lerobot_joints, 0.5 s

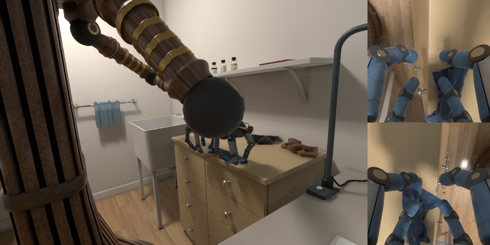R joints 73 44 -111 117 30 -88 -85, 557 -223 188, 22 -2 -98, -69 71 -16, 57, tips 0 -38 179, 38 0 178, 0 39 179, -38 0 179. L joints 28 65 -116 108 44 -77 -42, 545 6 179, 21 2 -98, 69 70 16, 58, tips 0 38 179, 38 0 179, 0 -39 179, -38 0 179. Torso joints 464. Base. Camera 0 -781 494, 48 86 -18, 86 -50 -7
{"right_j1.pos": 72.9, "right_j2.pos": 44.1, "right_j3.pos": -111.0, "right_j4.pos": 116.5, "right_j5.pos": 30.4, "right_j6.pos": -88.3, "right_j7.pos": -85.1, "right_grip.pos": 29, "right_thumb_x.pos": 0.0, "right_thumb_y.pos": -38.2, "right_thumb_z.pos": 178.9, "right_index_x.pos": 37.9, "right_index_y.pos": 0.1, "right_index_z.pos": 178.5, "right_middle_x.pos": 0.4, "right_middle_y.pos": 38.6, "right_middle_z.pos": 179.2, "right_ring_x.pos": -38.2, "right_ring_y.pos": 0.1, "right_ring_z.pos": 178.6, "left_j1.pos": 28.2, "left_j2.pos": 65.0, "left_j3.pos": -116.3, "left_j4.pos": 108.0, "left_j5.pos": 44.4, "left_j6.pos": -76.9, "left_j7.pos": -42.2, "left_grip.pos": 30, "left_thumb_x.pos": 0.0, "left_thumb_y.pos": 38.3, "left_thumb_z.pos": 179.0, "left_index_x.pos": 38.4, "left_index_y.pos": -0.1, "left_index_z.pos": 178.5, "left_middle_x.pos": 0.3, "left_middle_y.pos": -38.9, "left_middle_z.pos": 178.9, "left_ring_x.pos": -38.3, "left_ring_y.pos": 0.2, "left_ring_z.pos": 179.1, "t1.pos": 463.7, "forward.pos": 0.0, "left.pos": 0.0, "turn_left.pos": 0.0}

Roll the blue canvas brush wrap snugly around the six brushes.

{"right_j1.pos": 70.9, "right_j2.pos": 43.5, "right_j3.pos": -111.2, "right_j4.pos": 115.1, "right_j5.pos": 29.0, "right_j6.pos": -89.4, "right_j7.pos": -83.8, "right_grip.pos": 29, "right_thumb_x.pos": 0.0, "right_thumb_y.pos": -38.3, "right_thumb_z.pos": 178.9, "right_index_x.pos": 38.8, "right_index_y.pos": 0.1, "right_index_z.pos": 179.3, "right_middle_x.pos": 0.4, "right_middle_y.pos": 38.5, "right_middle_z.pos": 179.2, "right_ring_x.pos": -38.8, "right_ring_y.pos": 0.0, "right_ring_z.pos": 178.6, "left_j1.pos": 26.6, "left_j2.pos": 64.1, "left_j3.pos": -116.6, "left_j4.pos": 106.4, "left_j5.pos": 44.0, "left_j6.pos": -77.8, "left_j7.pos": -41.5, "left_grip.pos": 29, "left_thumb_x.pos": 0.0, "left_thumb_y.pos": 38.7, "left_thumb_z.pos": 179.0, "left_index_x.pos": 38.1, "left_index_y.pos": -0.2, "left_index_z.pos": 178.4, "left_middle_x.pos": 0.6, "left_middle_y.pos": -38.9, "left_middle_z.pos": 179.2, "left_ring_x.pos": -38.1, "left_ring_y.pos": 0.3, "left_ring_z.pos": 179.1, "t1.pos": 463.7, "forward.pos": 0.0, "left.pos": 0.0, "turn_left.pos": 0.0}
